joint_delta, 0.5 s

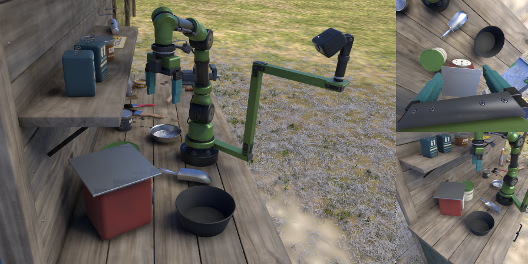R joints -15 4 0 73 -47 130 -31, 332 93 403, 0 0 -100, 0 100 0, 94. Camera 1062 781 774, -72 -54 -44, -62 78 5

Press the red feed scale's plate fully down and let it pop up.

R489481513599550342539450
